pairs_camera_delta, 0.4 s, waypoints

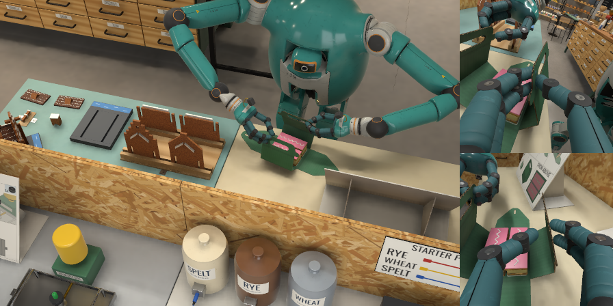R 141 -67 1996, 77 63 -11, -55 57 -61, 16, tips 0 -6 144, 12 25 146, -12 30 146. L 286 -104 2020, -90 -8 42, 28 -86 43, 0, tips 0 6 146, 12 -8 147, -12 -7 147. Base. Camera 2454, -3 -65 -76

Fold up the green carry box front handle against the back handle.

R: position x=+13 y=-12 z=+21 rotation rx=+23.5 ry=+8.1 rz=-8.6 grip=-16 thumb thumb_x=+0 thumb_y=+20 thumb_z=-12 index index_x=+0 index_y=-20 index_z=-6 middle middle_x=+0 middle_y=-22 middle_z=-5 | L: position x=-11 y=+26 z=-8 rotation rx=-18.8 ry=-7.5 rz=+5.4 thumb thumb_x=+0 thumb_y=-25 thumb_z=-15 index index_x=+0 index_y=+21 index_z=-12 middle middle_x=+0 middle_y=+21 middle_z=-11 | base forward=+0 left=+0 turn_left=+0.0
